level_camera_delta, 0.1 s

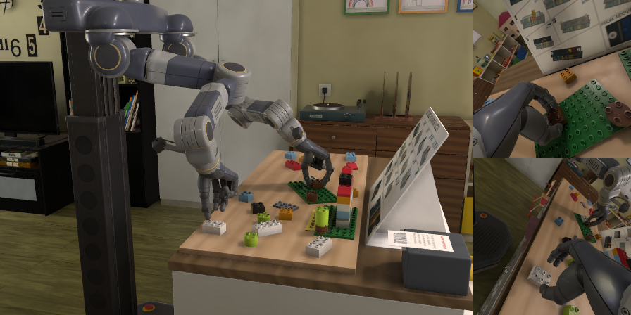R -58 386 1048, 0 100 1, 39 -1 92, 43, tips 16 18 124, 24 76 125, 6 76 125, -10 40 66, -21 39 60. L 235 412 1354, 2 100 1, -99 2 -17, 27, tips 15 -25 124, 24 -67 125, 7 -66 125, -10 -42 56, -22 -41 51. Base. Camera 456, 0 24 97, 100 1 0

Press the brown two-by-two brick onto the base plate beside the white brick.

R500500500500500500501t500500500i501500500m500500500r500500500l501500499 L500504500500500500484t502476493i499511497m499513495r500499500l501501501 B500500500
